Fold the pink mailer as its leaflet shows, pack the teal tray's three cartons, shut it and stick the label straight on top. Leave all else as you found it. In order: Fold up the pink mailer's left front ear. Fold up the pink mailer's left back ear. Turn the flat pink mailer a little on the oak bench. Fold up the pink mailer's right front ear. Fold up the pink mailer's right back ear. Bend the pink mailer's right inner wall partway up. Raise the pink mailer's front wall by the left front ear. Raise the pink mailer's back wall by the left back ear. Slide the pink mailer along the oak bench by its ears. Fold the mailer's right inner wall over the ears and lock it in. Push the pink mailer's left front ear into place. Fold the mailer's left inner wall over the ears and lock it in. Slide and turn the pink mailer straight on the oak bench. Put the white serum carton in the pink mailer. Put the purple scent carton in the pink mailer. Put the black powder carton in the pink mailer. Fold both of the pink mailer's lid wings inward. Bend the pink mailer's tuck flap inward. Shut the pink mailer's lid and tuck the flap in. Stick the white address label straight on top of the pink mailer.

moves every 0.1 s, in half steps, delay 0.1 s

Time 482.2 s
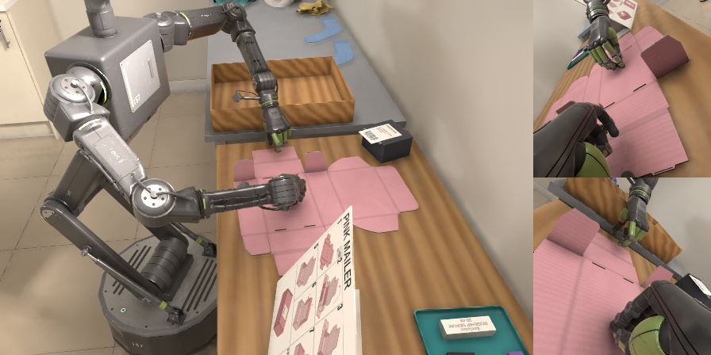C539 R508717484505597522518477596000t515546621i522555627m504547623r488551622l472553610e434666429 L502716550505599487468514594029t516483607i516423608m506456574r490460566l479461560e466637640

Rt500508496i499489496m500501501
Rt503522489i498481492m500497499
Rt504531482i497476488m501494498
Ri499476488
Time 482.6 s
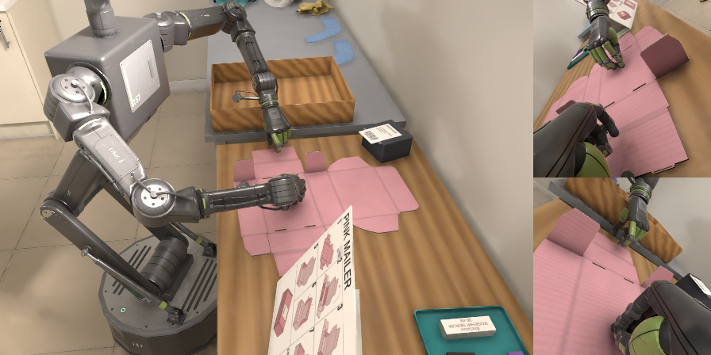C539 R508717483505597522518477596000t514546620i517553626m503546622r488551622l472553610e434666429 L502716550505599487468514594029t516483607i516423608m506456574r490460566l479461560e466637640

R495530490t506530482m501494497
R493530481m501493496
R492530471t506527483i499474487
R491530480t506525484i498472486
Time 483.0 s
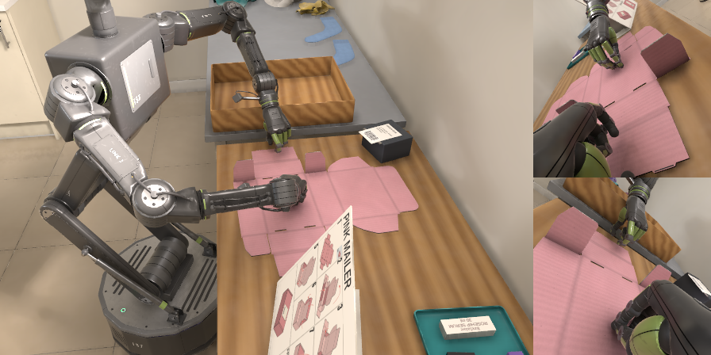C539 R509717482505597523518477596000t514553618i521557627m503546623r488551622l472553610e435665428 L502716550505599487468514594029t516483607i516423608m506456574r490460566l479461560e466637640

R491530492t506523486
R489530495
Rt505520487i497473488m502495498
Rt504513491i498478491m502497498
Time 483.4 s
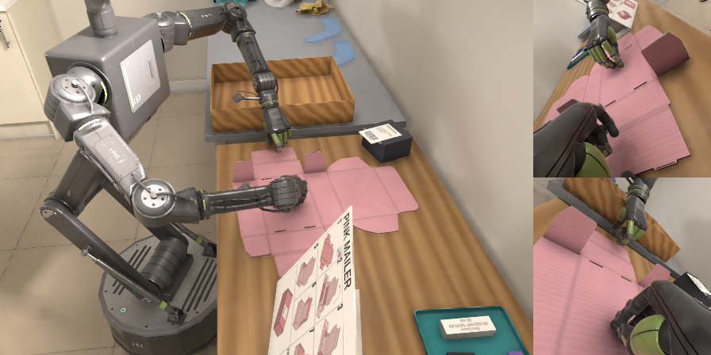C539 R509717482505597523519477595000t514555618i522556627m503546623r488551622l472553610e434666428 L502716549505599487468514594029t516483607i516423608m506456574r490460566l479461560e466637640

Rt502506496i499483494m501499499
Rt501498499i500488496m500501500
Rt499490502i501492498m500503502 L500508500
Rt498489502i498495498m500504502 L500518504
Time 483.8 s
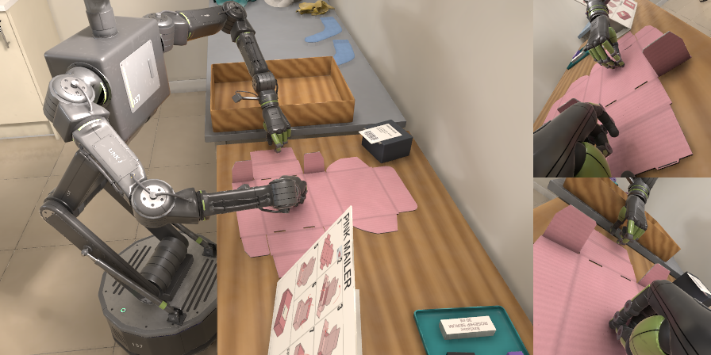C539 R508717482505597522519477595000t516552618i524555627m504546623r488551622l472553610e434665428 L502716549505599487468514594029t516483607i516423608m506456574r490460566l479461560e466637640

L498522506
R492530495i499496499 L500520504
L503512492
Ri499496499 L503504481
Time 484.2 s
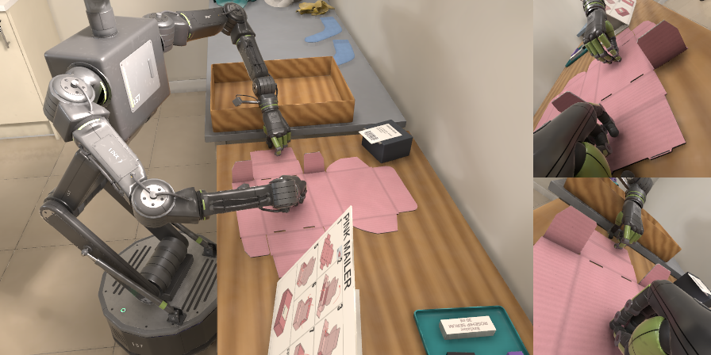C539 R508717482505597522519477596000t516546619i523555627m504546623r488551622l472553610e434665428 L502720551505599487467514593029t516483607i516423608m506456574r490460566l479461560e466638639

Rt498495502 L502490478488500497500
Ri500496499 L499472483472502492500
L500458486467500489500
L503454481471498489500
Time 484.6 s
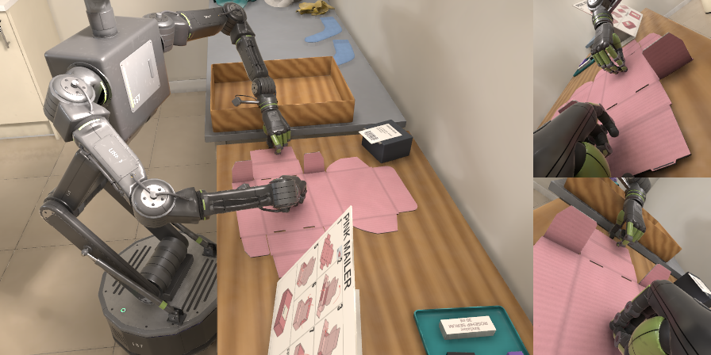C539 R508717482505597522519477596000t516546619i523554627m504546623r488551622l472553610e434665428 L502717548508596475469526591031t515486608i516423608m506456574r490460566l479461560e466638640

Ri499496499 L503454476475500491500t501497498
L504454474476502492500t501496498
L503472488489500495500
L499504509511500505500
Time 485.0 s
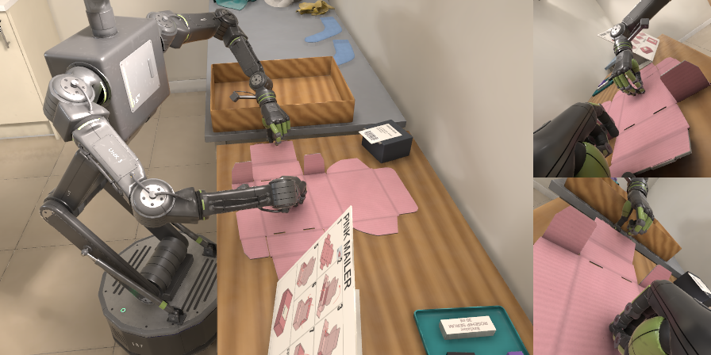C539 R508717481505597522519478596000t515544620i522551626m504547623r488551622l472553610e434665428 L502708544514590460471543585030t516484607i516423608m506456574r490460566l479461560e458644644

Rm499503502 L497530519527500510500t500498499e525466490
L498540518531500510500t500500499e530476483
Ri500499500 L499542509527500510500t500501500
Rt498497500i501500500 L504536493519500507500t500502501
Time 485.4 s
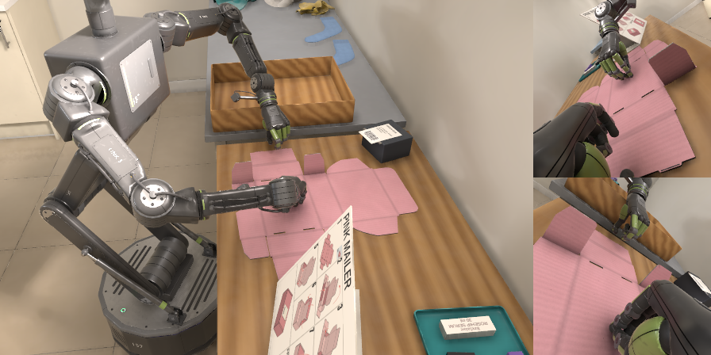C539 R508717481505597522519478596000t515544620i522551626m504546623r488551622l472553610e434665428 L502715548508597477469525592027t516482606i516423608m506456574r490460566l479461560e462639642

L506524480506500502500
Ri500501500 L505500470487500494500
Rm499504503 L503478469476500492500
L502468478475500491500
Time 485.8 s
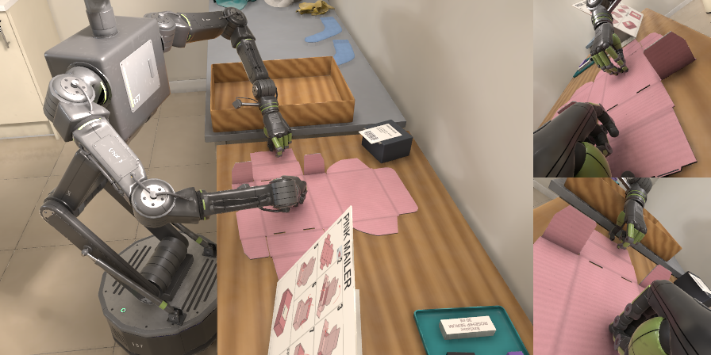C539 R508717481505598522519478596000t515543619i523550625m504546622r488551622l472553610e434665428 L503718544508597475469526591029t516484607i516423608m506456574r490460566l479461560e466642639

L502462485475498491500e469524519
L502450482473500490500e455544523
Rt499498501m499505503 L502438478473500490500
L506438468479500492500
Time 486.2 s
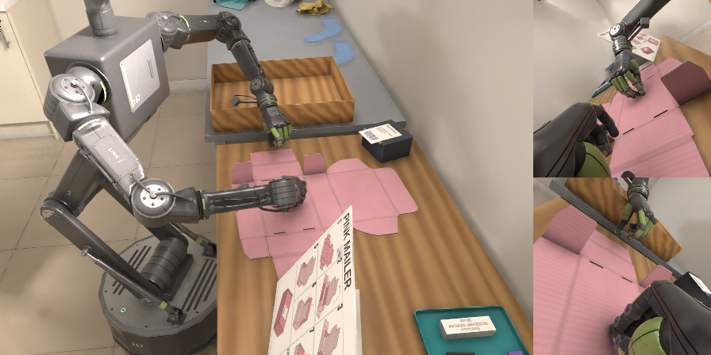C539 R508717481505598521518478596000t515542619i522550625m504545622r488551622l472553610e434665428 L503708539515589457471545584029t516484607i516423608m506456574r490460566l479461560e461646642

L507446459489500495500
Rt500510496i499495498m500502501 L507456455
Rt503525489i497486494m500498500 L505470463
Rt505532483i497481490m501495498 L504480472502500501500
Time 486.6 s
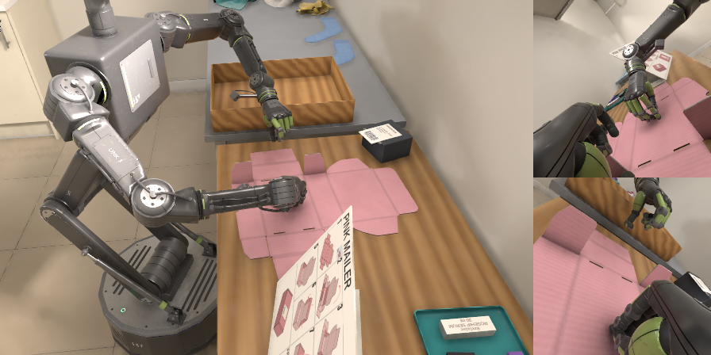C539 R508717481505598521519478596000t515544619i522549625m504546622r488551622l472553610e434665428 L505697531517585450472553580029t516484607i516423608m506456574r490460566l479461560e464643640

Rt505531483i497480489 L503486476503500502500
Rm501494497 L504488479505500503500
L505488477506500502500e531458470
Rt506527484 L506486475504500500500e528464470
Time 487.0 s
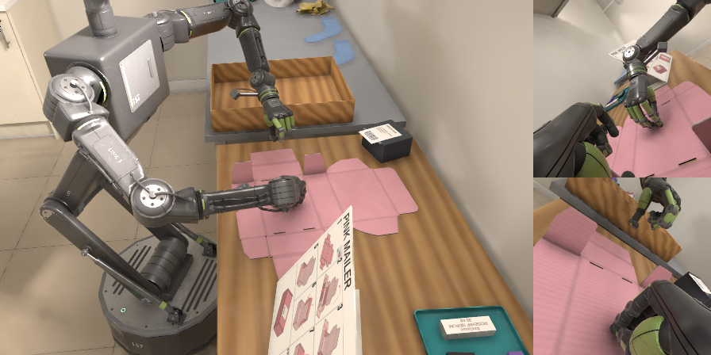C539 R508717482505597522519478596000t513550619i521551625m503547623r488551622l472553610e434665428 L505694526516586452472550582029t516484607i516423608m506456574r490460566l479461560e473631634

Re498508503 L507486467508500503500e536450454
Rt505521488i498481491m502494497 L509486451511500505500e546432430
Rt504514492i499486494m502496498 L508490460510500504500
Rt502506496i500490497m502498499 L505496482504500500500
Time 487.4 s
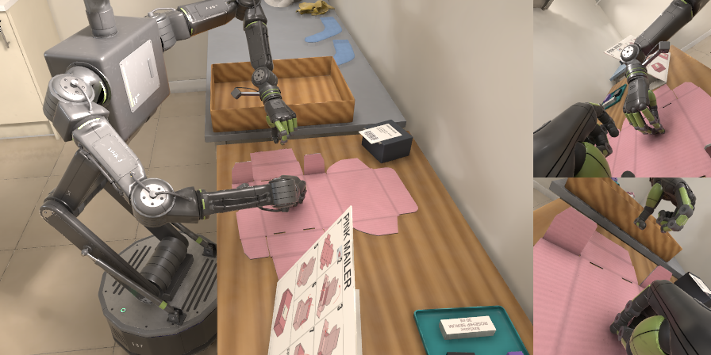C539 R508717481505597522519478596000t513552619i522551626m503548624r488551622l472553610e434665428 L507691518514589458471545585029t516484607i516423608m506456574r490460566l479461560e481620623

Rt500498500i499495499m501500501 L501498498
Rt498488504i497503501m500502502
Rt498490503
Ri500502501
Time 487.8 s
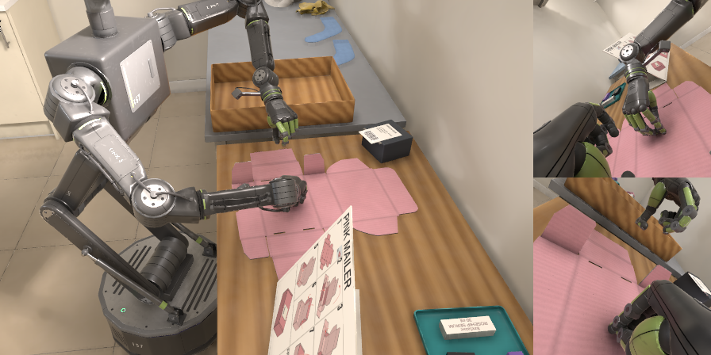C539 R509717482505598521518478596000t514551618i524549625m504548623r488551622l472553610e435665428 L507691518514590458471544585029t516484607i516423608m506456574r490460566l479461560e483617620

Rt498491502
Rt498491502i501502501 L497498498
Rt497491502i501503501
Rt497491502
Rt497491502
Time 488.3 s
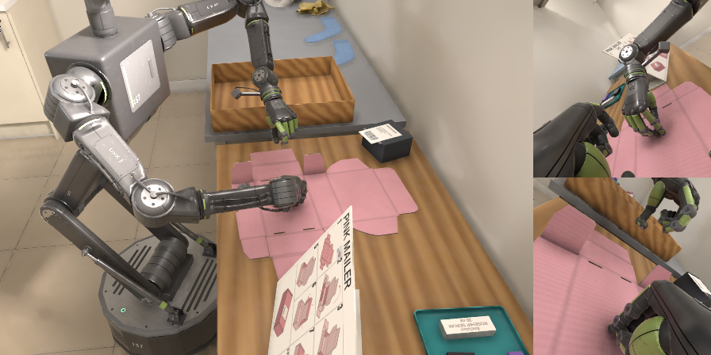C539 R509717482505597522519478596000t514549617i524549625m504547623r488551622l472553610e434665428 L507691517514590458471544585029t516484607i516423608m506456574r490460566l479461560e483617620

hold
R490524494t497492501i502505501m499504502 L495500504503500502500t501491499i501508500
R490504494t496487503i503509503m499507503r500503500l500503500 L483502523511498505500t501487499i501512500
R492484497t496483503i502514503m499511502r500508500l500508500 L471506538517496506500i501512500
R505476508500500500500t496482504i502516503m500512502r500508499l500506500 L466506542520496506500i501512500e488448500
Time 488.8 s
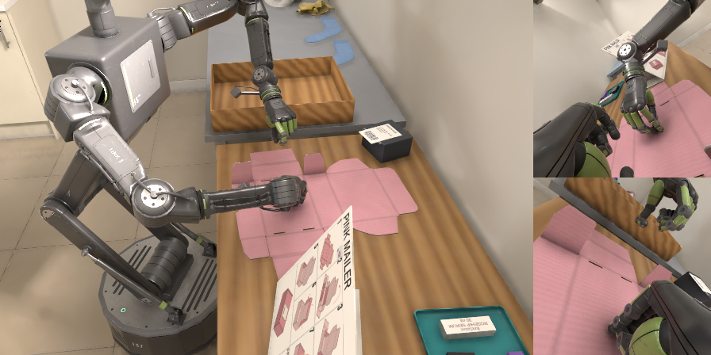C539 R508717481504598521519479596000t514546616i524550626m503548624r488552622l472554610e434665428 L505691520513591462470540586018t517476606i517430608m506456574r490460566l479461560e482613620

R517474518503500499500t499491502i501513502m501509500r500508500l500506500 L468506536517496506500t501497500i501505500e489476507
R522478521503500499500t501497502i499507501l500504500 L480504520510498504500t500496500i500505500e494496510
R518484516503500499500t502500502i499504500 L491502506503500502500t500496500i500501500
Rt502501502i499502499 L497500501t500499498i501508497m500500499r500500499l500500499
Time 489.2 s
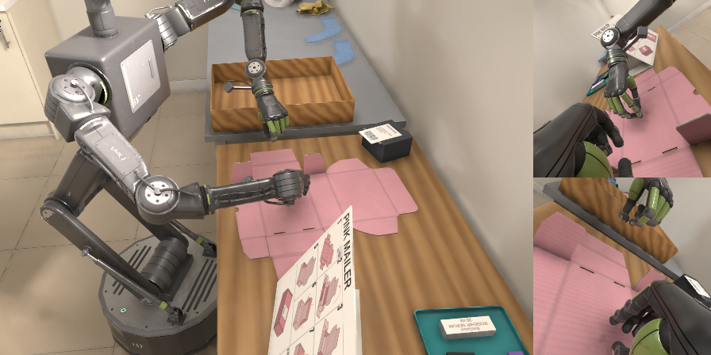C539 R511712484504598522519478596017t511529621i525562628m504561625r488561621l472562610e437663430 L500693527510596473466529589006t518469606i518439608m506456574r490460566l479461560e480607621

Rt502501502i499503499 Lt500499500i500501500m499500500
Rt502501501i499503499 Lt501498499i501504499m500500499
Rt501501501i499504499 Lt501490496i501507496m500500497r500500497l501500498
Rt501501501 Lt500499500i500501500m500500501r499500500l501500500
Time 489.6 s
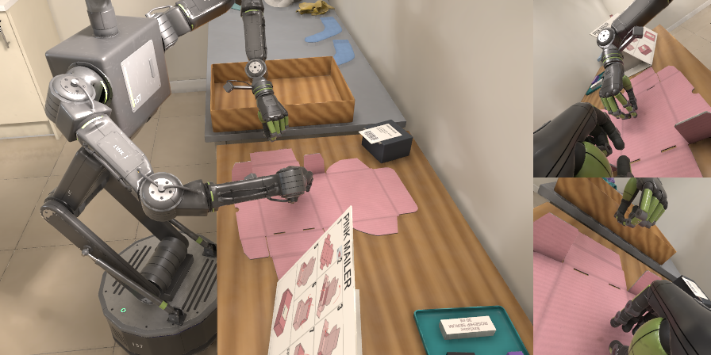C539 R513712485504597523519477596015t513530623i522559628m504562625r488562622l472563610e438663431 L500693528510596473466529590001t518466606i519443607m506456574r490460565l478461559e480607621

Ri500502498 Lt499501502i499495502m500500502r500500501
Rt501501500 L497498501r500500502
Rt501501501i499499499 Ll500500501
Ri499499499
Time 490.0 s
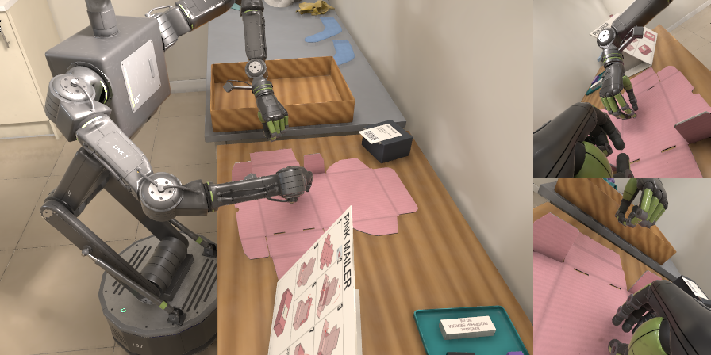C539 R513712485504597522519477596016t514531624i522562626m504562625r488562622l472563610e438663431 L499693528510596473466529590000t518464606i518442607m506456574r490460566l479461559e480607621

hold
hold
hold
L493496496499502502500
L482494487495506504500
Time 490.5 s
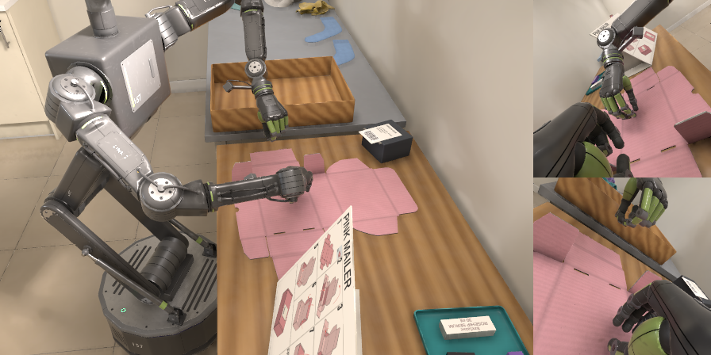C539 R512712485504597523519477596014t515532625i521561625m504562625r488562622l472563610e438663431 L499693528510596473466529590001t517465606i518441608m506456574r490460566l479461560e480607621

L467492477491512506500
L449490468489518510500
L435486461487524513500
L424482459487528518500
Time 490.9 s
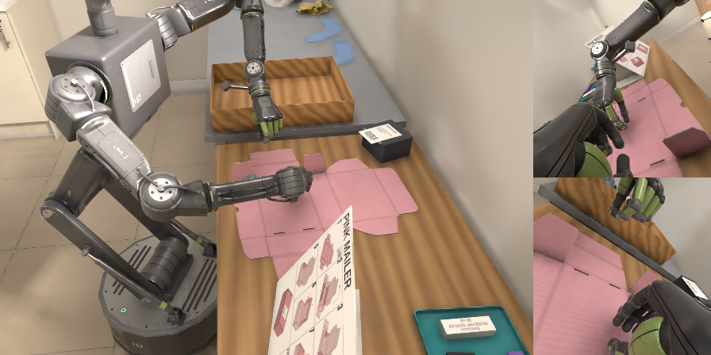C539 R513712485504597523519477596014t515532625i521561625m504562625r488562622l472563610e438663431 L493692523502594467472532591001t517465606i518441608m506456574r490460566l479461560e480610622

L416480464487530518500
L412480471488532519500e504550505
L413480481492534516500e501554506
L420484492499532513500e498562511
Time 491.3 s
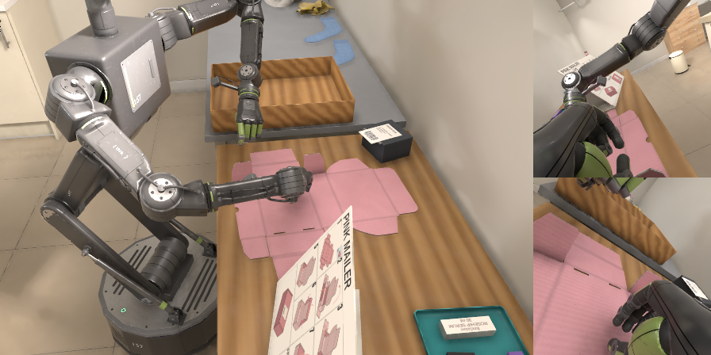C539 R512712485504597523519477596014t515532625i521561625m504562625r488562622l472563610e438663431 L474688515482590460488538592001t517465606i518441608m506456574r490460566l479461560e481619622

Re502498501 L431488501501528510500e491566514
L446498511507522504500e488566516
L463504517513516499500e485562516
L483512523516508493500e480558516
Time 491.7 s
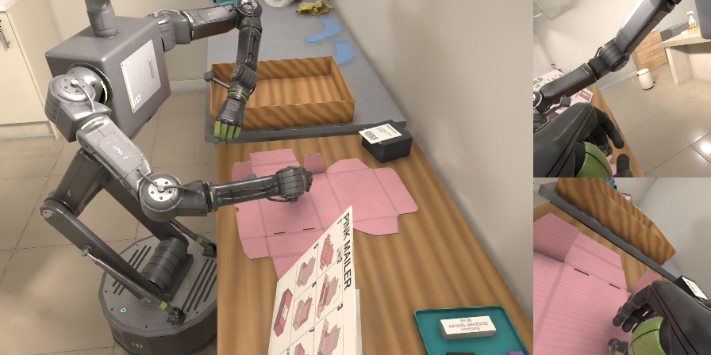C539 R512712485504597522519477596014t515532625i521561625m504562625r488562622l472563610e438663431 L459686515467589467506536593001t517465606i518441608m506456574r490460566l479461560e480631625

L502518527519500488500e478552517
L520520529523490486500e476550516
L536520530524480484500e475544517
L546520532523474482500e475536517
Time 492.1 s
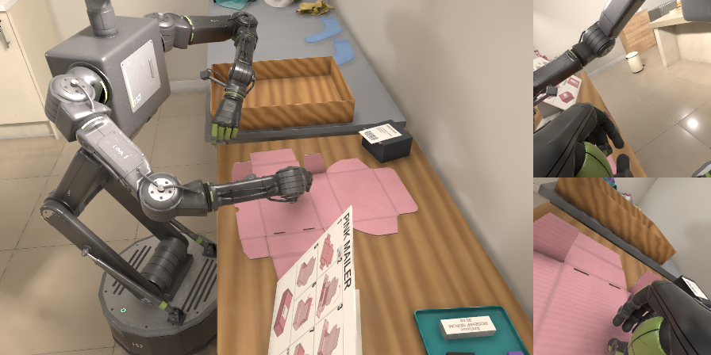C539 R512712485504597523519477596014t515532625i521561625m504562625r488562622l472563610e438663431 L459690521474595481508522597001t517465606i518441608m506456574r490460566l479461560e475643629

L552516533521470482500e475530517
L554512534518468483500e476526516
L551508535515466484500e477522514
L546504532514468485500e481518512
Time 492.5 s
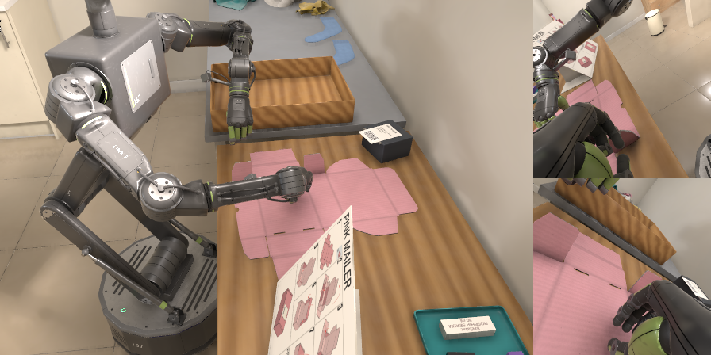C539 R512712485504597523519477596014t515532625i521561625m504562625r488562622l472563610e438663431 L471694529489599492487506599001t517465606i518441608m506456574r490460566l479461560e469650633

L540500527510474488500e485512509
L529500521508480491500e490510505
L516500515506486494500e493508503
L506498506
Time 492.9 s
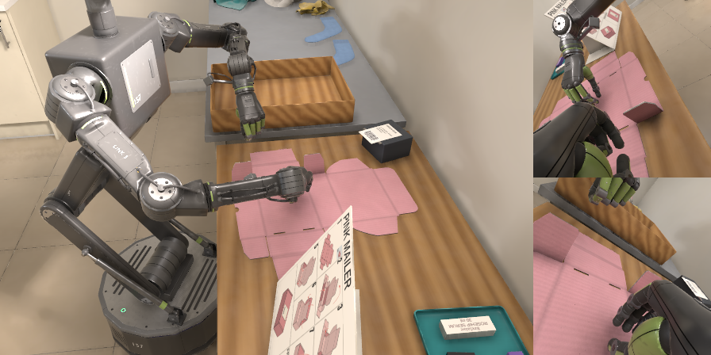C539 R512712485504597522519477596014t515532625i521561625m504562625r488562622l472563610e438663431 L481695536498600499467501594001t517465606i518441608m506456574r490460566l479461560e466653635

hold
hold
R515496514503500499500 L492526497501498498500
R532496527506500499500 L485554498501496498500
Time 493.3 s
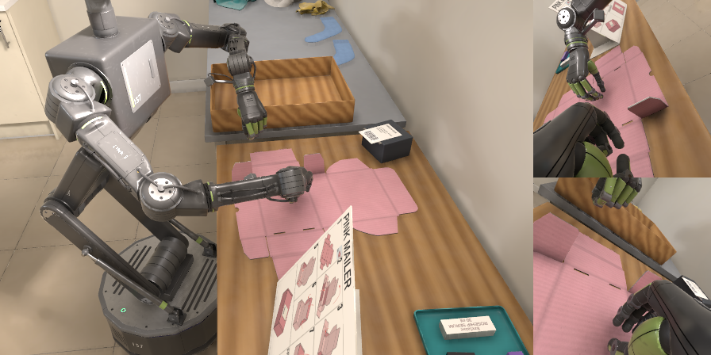C539 R512712485504597523519477596014t515532625i521561625m504562625r488562622l472563610e438663431 L482695537500600500464500593001t517465606i518441608m506456574r490460566l479461560e465653635

R545496538506500499500 L481570497498494499500
R552494542506500499500 L483576497498494499500
R552494545507500497500 L489570498
R547500541507502497500 L494554498500498500500
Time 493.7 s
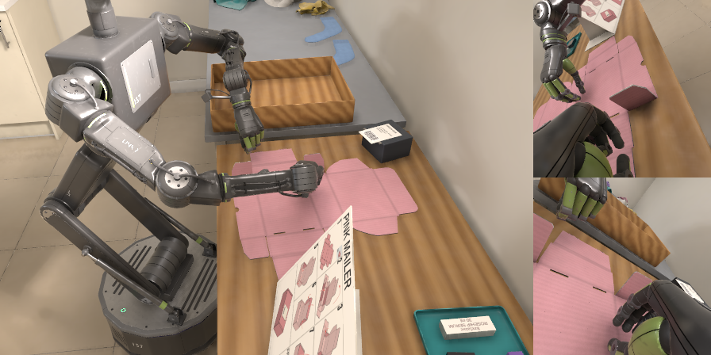C539 R522711493505596527518473594014t515532625i521561625m504562625r488562622l472563610e447661442 L479710536500600500461500592001t517465606i518441608m506456574r490460566l479461560e462660635

R531512526 L496530500
R511522509501500498500
R500526500
R498522499
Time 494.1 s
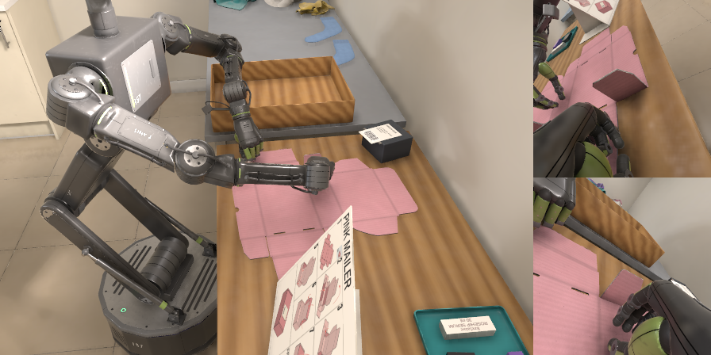C539 R530714499506595530518470593014t515532625i521561625m504562625r488562622l472563610e454658457 L479718537500600500460500592001t517465606i518441608m506456574r490460566l479461560e460663634

R497514498
hold
hold
Rt499496501
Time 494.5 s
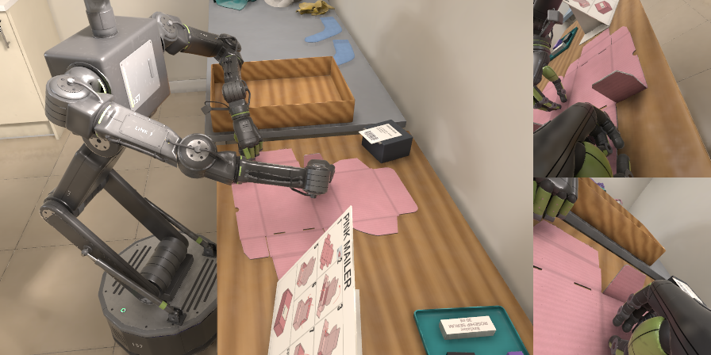C539 R530716499506595530518469593011t515535624i521561625m504562625r488562622l472563610e455657460 L478717536500600500460500592001t517465606i518441608m506456574r490460566l479461560e460663634

R494512501t499495501
hold
Rt498494501 L498506499
Rt498493501 L498520499500498500500
R494512501502502501500 L505524503500500500500
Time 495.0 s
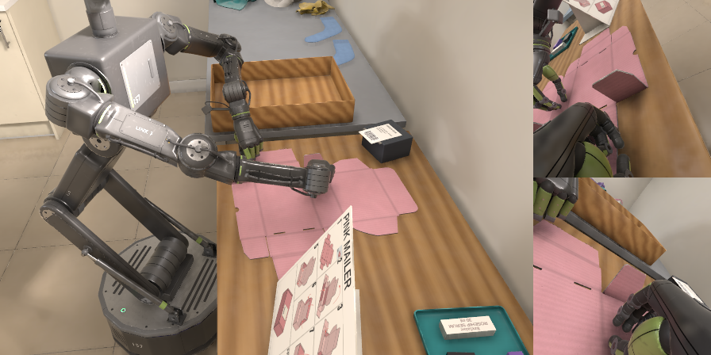C539 R530716499506595530518470593011t516535624i521561625m504562625r488562622l472563610e455657460 L479718536500600500460500592001t517465606i518441608m506456574r490460566l479461560e460664634

R494512501502506501500t498493502 L519514512501506498500
R496512500500512500500t498493502 L528504523501512498500
R496512500500518500500t498493502 L532502532500518500500
R496512500500524500500 L536502537502522501500
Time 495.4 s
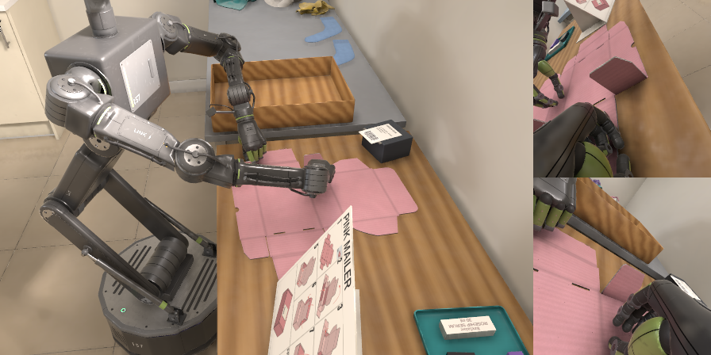C539 R530716499507595530523469593012t515534623i521561625m504562625r488562622l472563610e453660456 L482721539501600500464500593001t517465606i518442607m506456574r490460566l479461560e459662635

R497512498500524500500t500491502e470524453 L539502539502522501500
R497512498500524500500t501490503 L541502536500522500500
R495512497502524501500t502490503 L542502534501524498500
R494512498502524501500t503489503 L544502532503524499500
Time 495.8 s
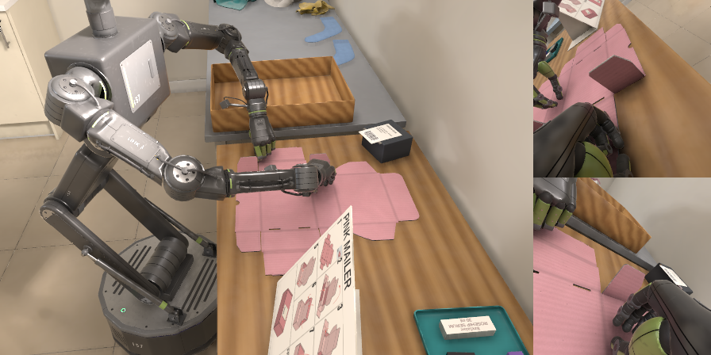C539 R531716499513595528538470587011t512535623i521561625m504562625r488562622l472563610e447664447 L490721546500600499480501598001t517465606i518441607m506456574r490460566l479461560e461655638

R494514498499524502500 L546502532502522501500
R494514498499524502500t504488503 L546502529500522500500
R492514497502522501500 L543502525500522500500i499500501
R491514499502516501500t505487502 L534500517501516498500
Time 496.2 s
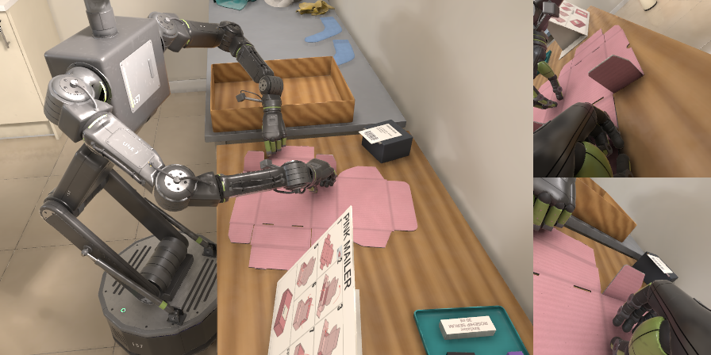C539 R531715499518595525553469579011t513535624i521561625m504562625r488562622l472563610e443666441 L499721553500600499498501600001t517465606i518441607m506456574r490460566l479461560e463653638

Rt505487502 L518500509
hold
Rt504488502 L502500501502500501500
hold
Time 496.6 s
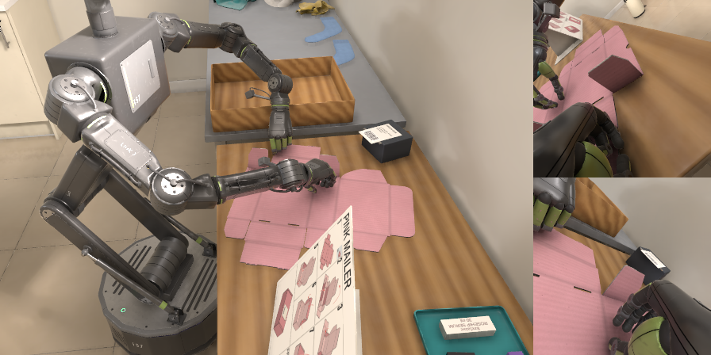C539 R531715499520595524558469575013t515533624i521561625m504562625r488562622l472563610e442666439 L503721555501600499505501600001t517465606i518442608m506456574r490460566l479461560e464653637

Rt504487502
hold
R492514497501504503500 L506502502
R492514497499512502500 L525500506
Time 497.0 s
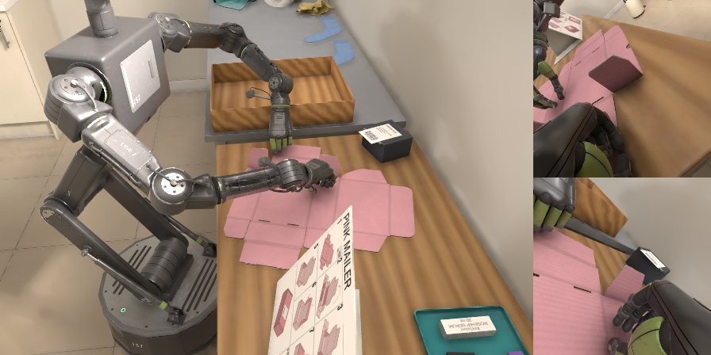C539 R531715499520595524558468575014t515533624i521561625m504562625r488562622l472563610e442666439 L503721555500600500505500600001t517465606i518442608m506456574r490460566l479461560e464653636

R492516497499518502500 L539500510i499499501e515498488
R492516497501520503500 L543500511
R491516499501516503500e496492488 L538500507i499498502
Li499497502
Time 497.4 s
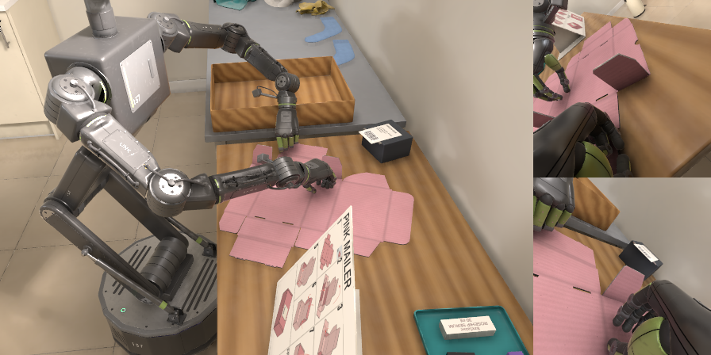C539 R532715498522595522567469567015t516531624i521561625m504562625r488562622l472563610e441665436 L510721557500600500505500600000t517465606i519443607m506456574r490460566l479461560e466653634

Rt502489502
Rt502490502 Li499496502
hold
R493506500t502479501i500511500m500510500r500511500l501509500 L499492497t500509500i498486502
R493484500t502474501i500513500m500513500l500510500 L495470497t499515501i496476500
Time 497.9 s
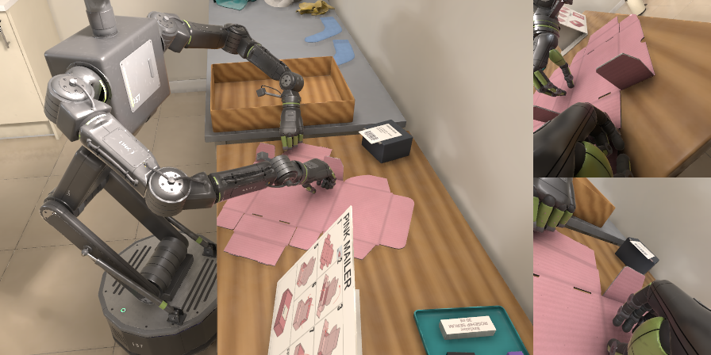C539 R532715498523595521569469565015t516531624i521561625m504562625r488562622l472563610e441663435 L512721558500600500505500600000t517465606i519443607m506456574r490460566l479461560e467653634

R484460495t502474500m500510500r500510500l500510500 L493442493501502498500t499513500i497476499
R468442480499500502500t501486499l500506499 L488422485501506498500t499508500i499492499
R450440466496496502500t498506499 L493412474500510500500i501503499
R434452454494492506500t498513500l500502500 L500410462500516500500i501506500
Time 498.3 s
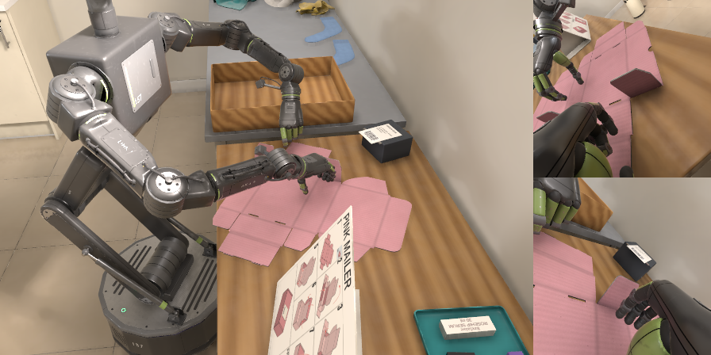C539 R529708497521596520570471566053t517505625i521574625m504574625r488574622l472575609e440659430 L512711556501600500507500600026t516479607i515419608m506456574r490460566l479461560e467650635

R425466446493492507500t498512500 L506414445500516500500i500504500
R423470442493492507500 L507428429502510501500i500502500
R420470443495490508500 L507446414e550492439
R418472446495490508500 L505468406500496500500e547498433
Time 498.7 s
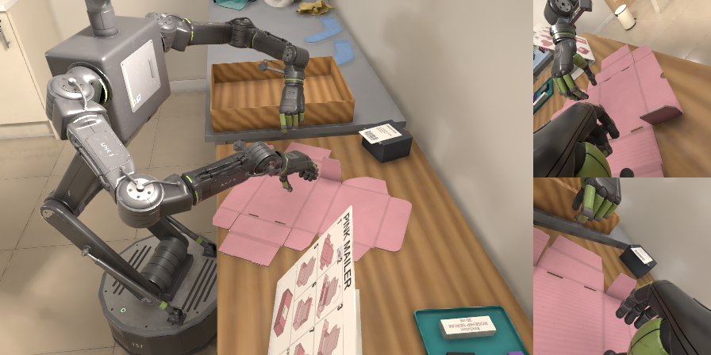C539 R514700486517597516567477571041t515518625i521574625m504574625r488575622l472577609e429654417 L512693545501600500517500599025t516481607i516425608m506456574r490460566l479461560e475647628

R414476453494488506500 L501486408500492500500e539504435
R409482461495486504500 L500492425500492500500e530504445
R404490468497486505500e432476462 L500494448498494499500e520502461
R403496477497486505500 L499496476
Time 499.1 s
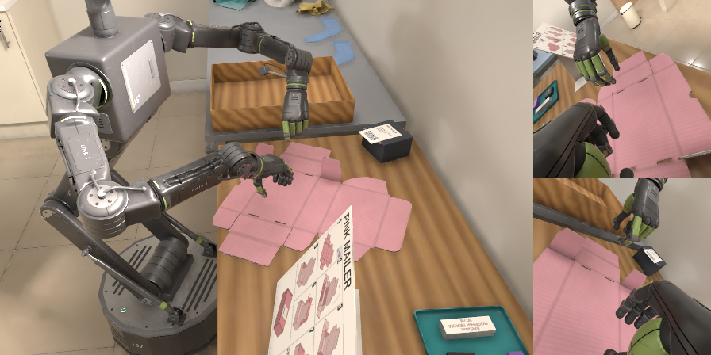C539 R495695475512598513561483577040t515519625i521574625m504574625r488575622l472577609e415648406 L513689526500600501513499599024t516480607i516425608m506456574r490460566l479461560e483647614

R409498483498486503500
R428500487498488503500 L498500503500500500500
R450498492498492503500
R476498497499496502500
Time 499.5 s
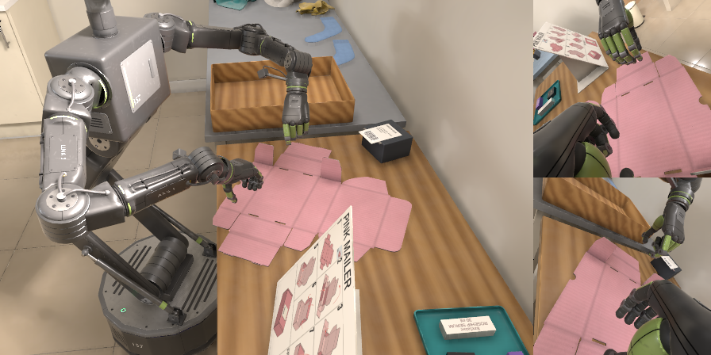C539 R476694471508599512554485583040t515519625i521574625m504574625r488575622l472577609e401644400 L513688522500600500512500599024t516480607i516425608m506456574r490460566l479461560e484647612

hold
hold
hold
hold
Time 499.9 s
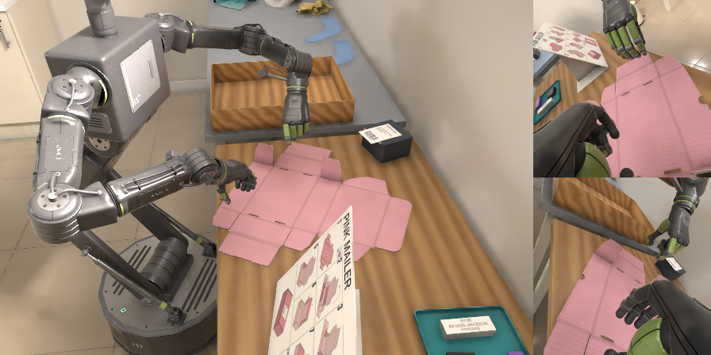C539 R473694470507599512553486584040t515519625i521574625m504574625r488575622l472577609e399644399 L514689522500600500512500599024t516480607i516425608m506456574r490460566l479461560e484647612

hold
L498498503
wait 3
Li500499501
Lt501504506i500495509m500500508r500501503
Lt502512514i501484516m498491528r500502518l501502510
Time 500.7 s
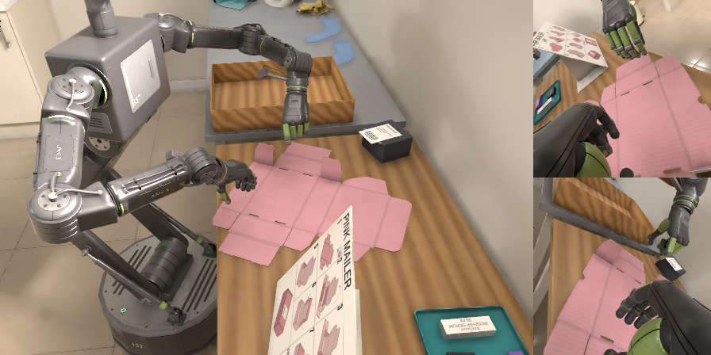C539 R473694470507599512553486584040t515519625i521574625m504574625r488575622l472577609e399644399 L513689523500600500512500599024t516480607i516425608m506456574r490460566l479461560e484647612

Lt501523516i502475514m498465545r497481546l500495533
Lt498525509i504480507m498441539r496444551l496466547
Lt500519502i504490501m500455521r496439534l491438531
Lt498509499i503495499m501474503r500454508l493443507
